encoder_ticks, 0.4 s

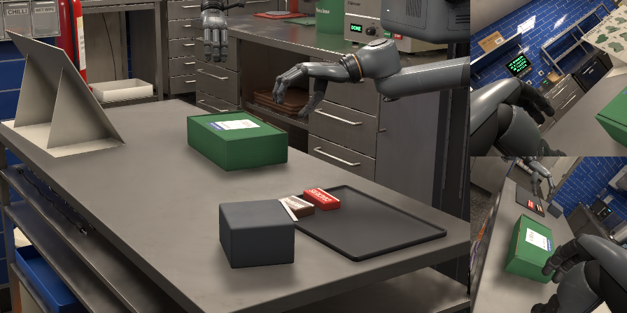R joints 23 72 -17 104 112 -69 -54, 536 -275 1036, 5 16 -99, 25 95 17, 40, tips 17 18 124, 26 75 125, 6 75 124, -15 75 121. L joints -5 71 -34 129 -29 -37 90, 520 211 1009, 56 -9 -82, -81 15 -57, 50, tips 16 -13 124, 27 -80 125, 6 -80 125, -16 -80 121. Torso joints 727. Base. Camera 1140 1725 1404, -29 -91 -30, -95 31 -1
2310,2865,1856,3232,3325,1264,1436,40,17,18,124,26,75,125,6,75,124,-15,75,121,1995,2852,1659,3513,1713,1627,3071,50,16,-13,124,27,-80,125,6,-80,125,-16,-80,121,727,0,0,2048

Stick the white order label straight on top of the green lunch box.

done
